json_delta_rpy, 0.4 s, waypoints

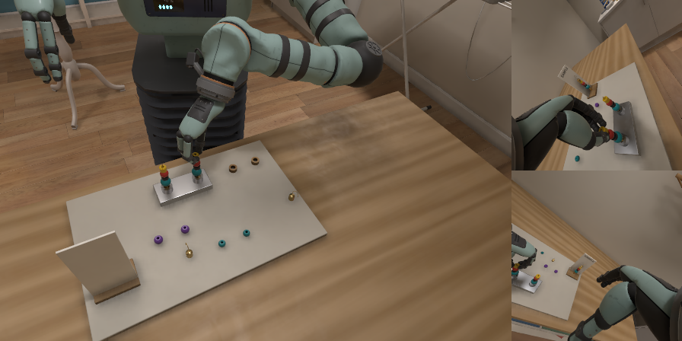R 435 -170 1135, 0 0 -100, 100 0 0, 81, tips 13 -10 103, 18 89 104, 3 90 105. L 470 9 953, 0 0 -100, -82 57 0, 6, tips 13 -30 105, 20 -49 105, 5 -48 105. Camera 895 31 1401, -63 14 -76, 13 99 8

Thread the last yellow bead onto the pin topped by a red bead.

{"right": {"position": {"x": 0.0, "y": -0.2, "z": 0.0}}, "left": {"position": {"x": -0.1, "y": 0.2, "z": -3.5}, "rotation": {"roll": 0.0, "pitch": -0.1, "yaw": 0.0}, "grip": 0.00, "thumb": {"thumb_x": 0.3, "thumb_y": -5.6, "thumb_z": -1.8}, "index": {"index_x": 0.1, "index_y": 3.1, "index_z": -0.6}, "middle": {"middle_x": -0.1, "middle_y": 2.8, "middle_z": -1.1}}}
